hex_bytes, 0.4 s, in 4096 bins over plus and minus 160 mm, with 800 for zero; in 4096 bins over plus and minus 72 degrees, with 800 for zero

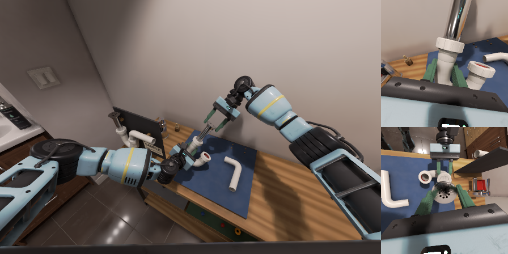R 98 366 457, -59 78 -21, -79 -52 33, 56. L 10 491 432, 46 30 83, 73 41 -55, 35. Base. Camera 1447, 0 64 77, 100 0 0

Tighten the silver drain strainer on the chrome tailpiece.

8028058008047F9D41959800800800800800800C67800800800
